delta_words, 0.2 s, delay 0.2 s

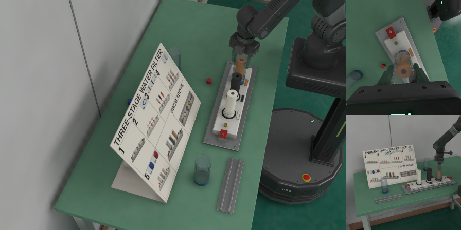R 272 1094 1116, 0 100 0, 79 0 -61, 56. Base. Camera 1248, -1 79 61, 100 1 0

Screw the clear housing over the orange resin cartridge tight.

R right 1 down 1 cw 52 close 10 B500500500
